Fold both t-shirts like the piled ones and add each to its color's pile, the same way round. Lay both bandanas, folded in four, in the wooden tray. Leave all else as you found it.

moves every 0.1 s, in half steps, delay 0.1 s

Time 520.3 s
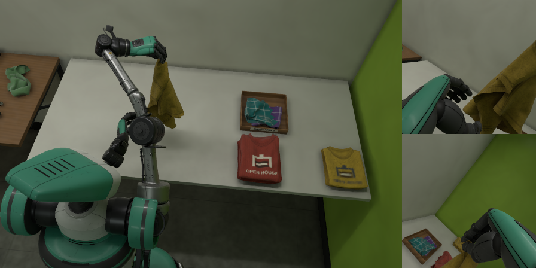C555 R470732496556582514579442521000t513539624i521549625m503550627r487547621l473549609e462738415 L447798468571533562561515422052t515487624i521420626m504420625r487418622l473417609e367845402

L533496493503474477500e537478521
L533494493505472476500e541474522
L533494493508472478500e541472522
L529496492508476482500e539472522
L525496493507478484500e534470524
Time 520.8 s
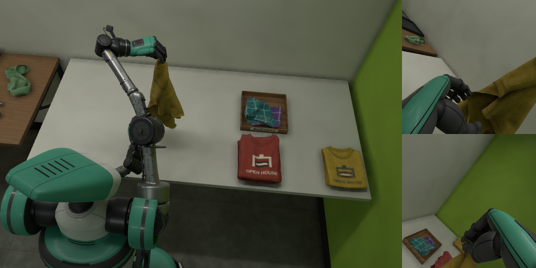C555 R470732496556582514579442521000t513539624i521549625m503550627r487547621l473549609e462738415 L455796467559516579580505440052t515487624i521420626m504420625r487418622l473417609e377839407

L518498496504484489500e526474519
L514496497504488491500e519480514
hold
hold
hold
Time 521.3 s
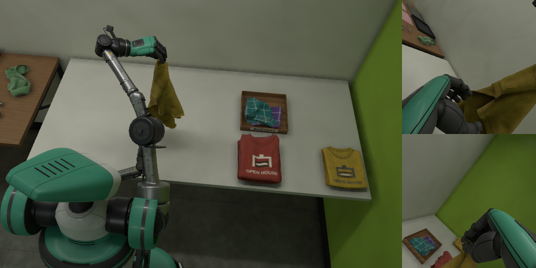C555 R471732496556582514579442521000t513539624i521549625m503550627r487547621l473549609e462739415 L458795466550508586586500450052t515487624i521420626m504420625r487418622l473417609e383834411

hold
hold
L500500500
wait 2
L503500505500498500500t500499501i500501500r500505500l500504500e501492506
L509502514500496500500t501490499i500505499m500503499e505484515
L516502525500494500500t500498500i500502500m500502500r500502500l500502500e511474522
L521502530500494500500t500493500i500504500m500503500r500501500l500501500e514468528
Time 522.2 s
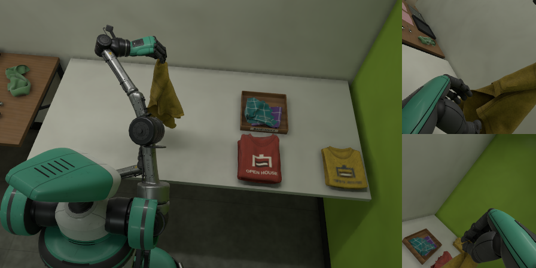C555 R470732496556582514579442521000t513539624i521549625m503550627r487547621l473549609e462738415 L459796468549508587587500451045t515482624i521423625m504422625r487423622l473421609e384832413

L523500534502492500500t501483497i500510499m500506499e516460529
L523502534502492500500t500498500i500502500m500501500e518460527
L521502530500492500500t499506500i500497500e517460523
L517502525500494500500t499511502e514464519
L514500519e511470514
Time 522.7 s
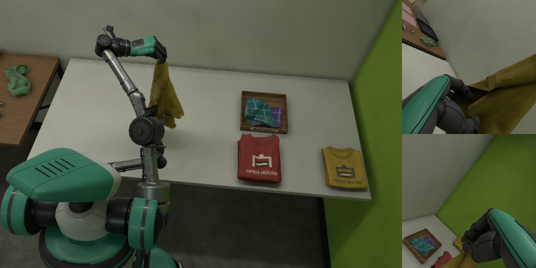C555 R470732496556582514579442521000t513539624i521549625m503550627r487547621l473549609e462739415 L464796477542507590590500457040t515479624i521425625m504424625r487423622l473421609e388823419

L509500514500498500500e506480511
L504500507
hold
hold
hold
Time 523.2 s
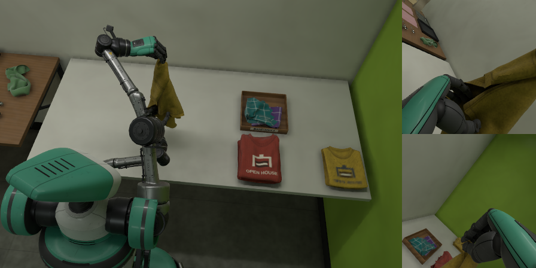C555 R471732496556582514579442521000t513539624i521549625m503550627r487547621l473549609e462739415 L465796480541507591591500459044t515483625i521424625m504424625r487423622l473421609e390818422

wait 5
Lt500497499r500501500
Lt500493499i500504500m500505500r500506500l500505500
Lt500494500
Li500504500m500505500r500506499l500505500
Lt500497500i500504500m500505500r500506500l500505500
Lt500496500i500504500m500505500r500506500l500505500
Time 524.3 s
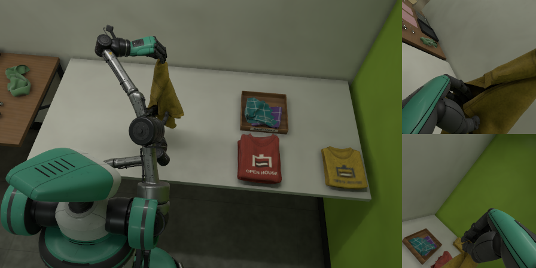C555 R470732496556582514579442521000t513539624i521549625m503550627r487547621l473549609e462739415 L465796480541507591591500459033t515477624i521427625m504429625r487429622l473426609e390818422

Lt500496500i500504500m500505500r500505500l500505500
Lt500496500i500504500m500505500r500506500l500505500
Lt500496500i500504500m500505500r500506500l500505500
Lt500496500i500504500m500505500r500506500l500505500
Lt500496500i500504500m500505500r500506500l500505500
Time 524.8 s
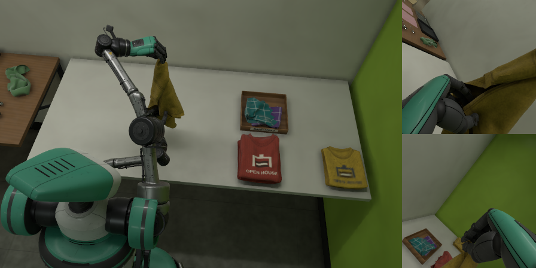C555 R470732496556582514579442521000t513539624i521549625m503550627r487547621l473549609e462739415 L465796480541507591591500459021t515471624i521434625m504437625r487439622l473434609e390818422

Lt500496500i500504500m500505500r500506500l500505500
Lt500495500i500504500m500505500r500506500l500505500
Lt500495500i500504500m500505500r500506500l500505500
Lt500495500i500504500m500505500r500506500l500505500
Lt500495500i500504500m500505500r500505499l500505500
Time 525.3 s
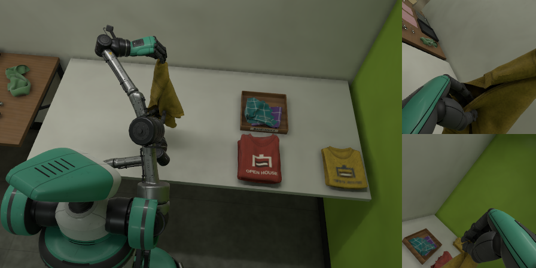C555 R470732496556582514579442521000t513539624i521549625m503550627r487547621l473549609e462739415 L465796480541507591591500459007t515464625i521440625m504444625r487448622l473442609e390818422

Lt500495500i500505500m500505500l500505500
Lt500495500i500505500m500505500l500505500
Lt500494500i500505500m500505500l500504500
Lt500493499i500506500
Lt500496499i500507499
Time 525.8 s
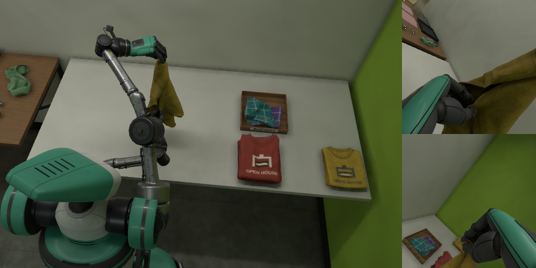C555 R470732496556582514579442521000t513539624i521549625m503550627r487547621l473549609e462739415 L465796480541507591591500459000t515461626i521445626m504450627r487453621l472450609e390818422

Lt500495498i500505499m500504498
Lt501478492i499511496m501508496
Lt503463483i498518492m501511494
Lt505454475i497523488m501513492
hold
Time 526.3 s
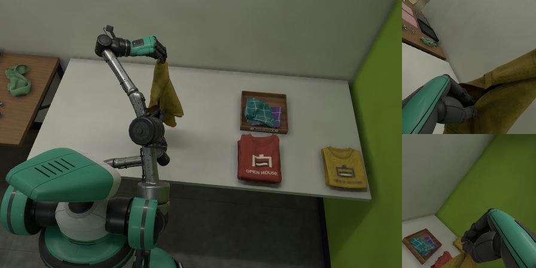C555 R470732496556582514579442521000t513539624i521549625m503550627r487547621l473549609e462739415 L465796480541507591591500459000t515460626i521447626m504452627r487453621l473451609e390818422

hold
hold
hold
hold
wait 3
R510502500500496500500 L495492497496504503500e489494508
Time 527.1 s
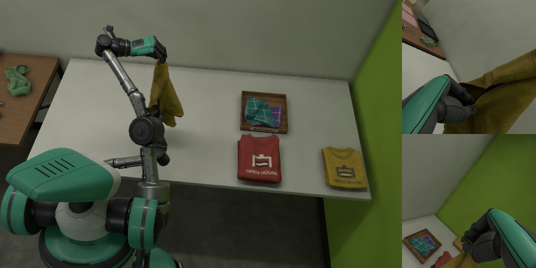C555 R470732496556582514579442521000t513539624i521549625m503550627r487547621l473549609e462739415 L465796480541507591591500459000t515459626i521446626m505451627r487453621l473451609e390818422

R523506501500494500500 L489484496493510508500e475490519
R541512500500490502500 L482474493491516514500e458480533
R549516500500486502500 L478468492490522519500e449472541
R553516501500484500500 L476464493488524523500e445464542
R549516500500484500500 L478462494488524523500e447460538
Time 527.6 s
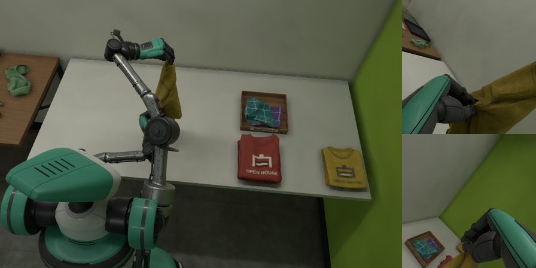C555 R479735497554582519577443528000t513539624i521549625m503550627r487547621l473549609e475737413 L462792478551518584585506447000t516459625i521446626m505451627r487453621l472451609e382815428

R540516498500484500500 L479462498491524524500e453462530
R536514495500486500500 L480460500491524524500e456468525
R532514495500488500500 L480460504493522526500e458464523
R530512498500488502500 L483460506496522527500e459462521
R528510498500488502500 L484460510497522527500e461464518
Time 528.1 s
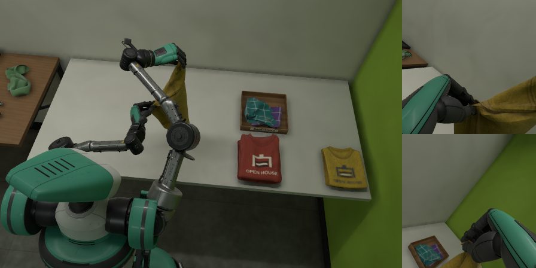C555 R488740496551582526573442537000t513539624i521549625m503550627r487547621l473549609e492738409 L457783478561537570570519431000t516458625i521446626m505451626r487453621l473451609e370806435

R528510496500488502500e543504479 L484460510497522527500e464468514
R528510496498488500500 L484458512501522526500e466468511
R525508495498488500500 L484456513504522528500e466464511
R523512495498488502500 L485458515504522528500
R522508497500488502500 L485454515506520527500
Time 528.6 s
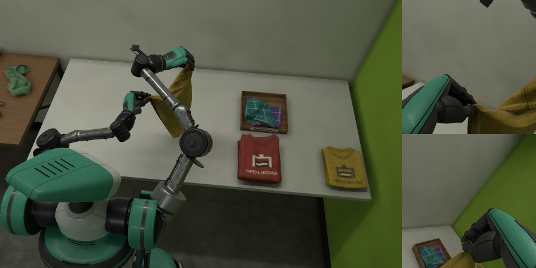C555 R495743496547583531569444545000t513539624i521549625m503550627r487547621l473549609e503740404 L454774481562552559548533419000t516458625i521446626m505452626r487453621l473451609e361797439

R522508497500488502500 L487454517508520527500
R520510496498488502500 L487454517510520527500
R520510496498488502500 L489454517510520527500e482474502
R518512498498490500500 L491454516512518526500
R514514499500490500500 L493454518514518528500
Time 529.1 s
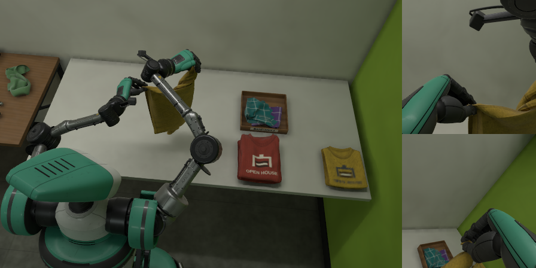C555 R500745495542584535565445553000t513539624i521549625m503550627r487547621l473549609e511743400 L450763485558563552524547415000t516458625i521446627m505452626r487453621l473451609e355789440

R512516498500490500500 L493452518516518527500
R510516498500488502500 L495450517517518525500
R510518498498488502500 L497448515519518523500
R509520496498490500500 L499448515519516523500
R507522496500490500500 L499446515521516522500e491462498
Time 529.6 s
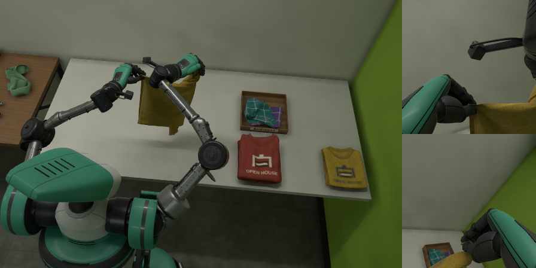C555 R502750495538584538560446559000t513539624i522549625m503550627r487547621l473549609e517746396 L449750489551568553498562422000t516458625i521446627m505452626r487453621l473451609e352780440

R507524496500490500500 L499446516523516522500e487462497
R507526494498490502500e521512481 L497444517524516519500
R505530495498490500500e521512481 L499444516526516517500
R505530493500490500500e521514481 L499442516528514515500
R505530493500490500500 L499446516527512513500
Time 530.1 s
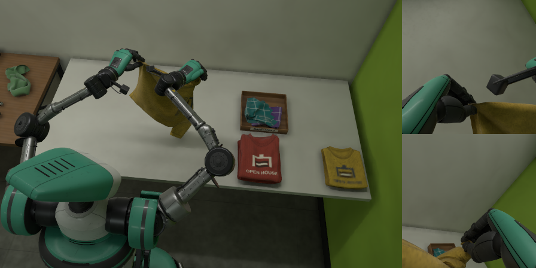C555 R504757494535585540555447564000t513539624i522549625m503550627r487547621l473549609e522750392 L449736494547565560476574437000t517458625i521446627m505452626r487453621l473451609e350771440

R505528493500492502500 L499452516524510509500
R504522497 L499460513520508506500
R502518498498496500500 L500472508513506503500
L497482505
L498492500504502499500
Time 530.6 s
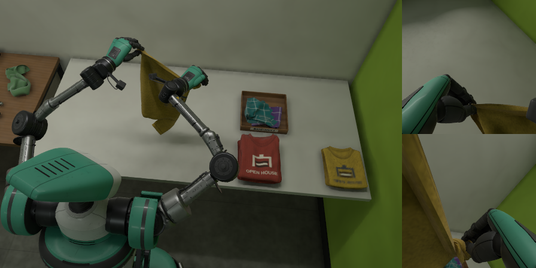C555 R504763493532585542552447568000t513540624i522549625m503550627r487547621l473549609e526754389 L449727498547558566467581452000t517457625i521446627m505452626r487453621l473451609e349767439

hold
hold
hold
hold
hold
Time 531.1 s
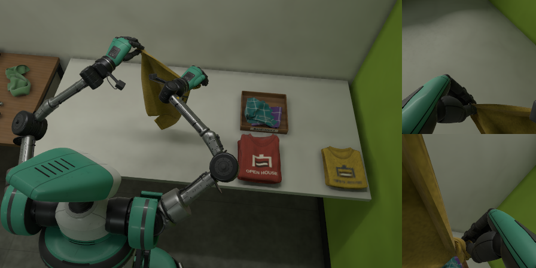C555 R504763493532585542552448568000t513539624i522549625m503550627r487547621l473549609e526754389 L449726498548557567467582454000t517457625i521446627m505452626r487453621l473451609e349767439

hold
hold
hold
hold
hold
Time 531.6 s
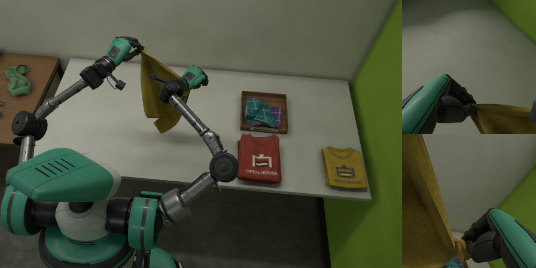C555 R504763493532585542552448568000t513539624i522549625m503550627r487547621l473549609e526754389 L449726498548557567467582454000t517457625i521446627m505452626r487453621l473451609e349767439

hold
hold
hold
hold
hold
